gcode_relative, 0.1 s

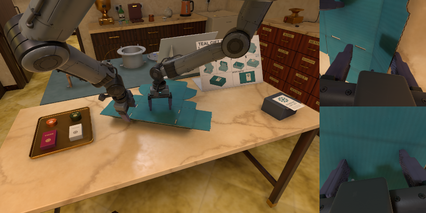R 420 -84 815, 1 0 -100, -66 -75 0, 94. L 440 97 870, 20 -35 -91, -46 79 -41, 71. Base. Camera -209 485 1402, 61 -55 -57, -69 -72 -4

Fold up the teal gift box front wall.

T1 G91 G1 X-0.4 Y0.5 Z0.0 A0.0 B0.0 C0.0 S94.0
T2 G91 G1 X5.5 Y-8.9 Z5.8 A0.0 B0.0 C0.0 S69.9
